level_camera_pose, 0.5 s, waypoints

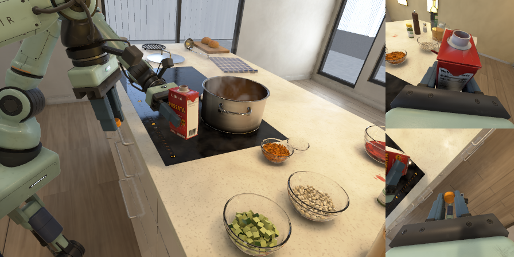R -143 260 445, 20 98 3, -14 6 -99, 26. L 5 320 589, 65 28 -71, -74 0 -67, 51. Camera 479, 4 51 86, 100 -8 0
R464565361520598503486506401026 L501580397565528429426500433051

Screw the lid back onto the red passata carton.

R464565361520598503486506401000 L485596373547530417412516456045
